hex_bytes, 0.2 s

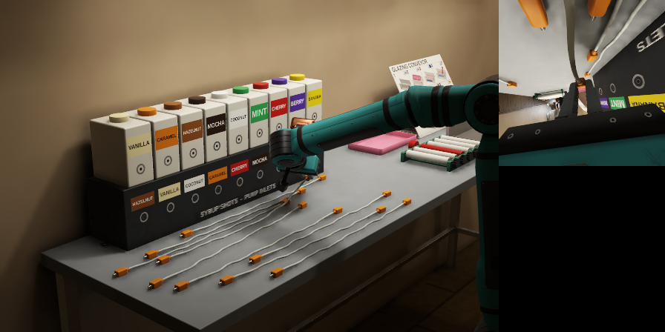R 159 628 1920, 32 58 75, -92 0 40, 14. Camera 700, 0 30 95, 100 2 0

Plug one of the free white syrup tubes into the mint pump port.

75F7EE8B65527ED628FFF
